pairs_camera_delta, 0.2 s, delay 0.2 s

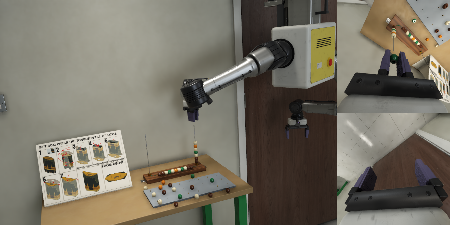R 748 133 1911, 9 97 24, -99 5 16, 94. L 131 30 1731, 9 97 24, -65 24 -72, 19. Base. Camera 1503, -9 -97 -24

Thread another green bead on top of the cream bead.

R: position x=+0 y=+0 z=+0 | L: position x=+2 y=+15 z=+4 rotation rx=+0.1 ry=-0.1 rz=+0.0 grip=-4 | base forward=+0 left=+0 turn_left=+0.0
